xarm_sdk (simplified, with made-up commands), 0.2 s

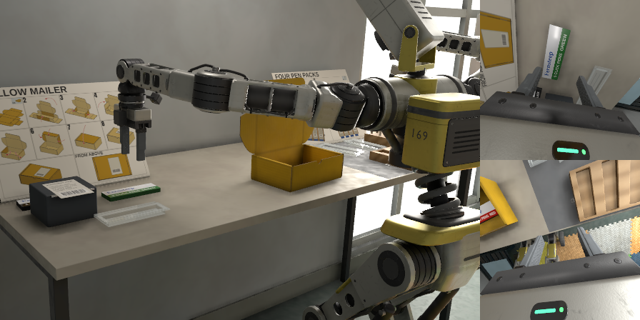R 298 -240 222, 17 1 -99, 7 -100 0, 65. L 423 583 119, 0 0 -100, -99 -16 0, 69. Base. Camera -875 1055 474, 82 -51 -26, -51 -86 4
right.set_servo_cartesian([298.2, -239.8, 222.0, 180.0, -9.6, 4.2])
right.set_gripper_position(503)
left.set_servo_cartesian([423.1, 583.1, 118.6, 179.9, 0.0, -81.0])
left.set_gripper_position(535)
base.move(0.0, 0.0, 0.0)

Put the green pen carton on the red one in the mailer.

right.set_servo_cartesian([296.6, -239.1, 222.6, 179.9, -9.7, 4.2])
left.set_servo_cartesian([420.8, 584.0, 119.3, 180.1, -0.1, -81.0])
base.move(14.4, 0.1, -1.0)
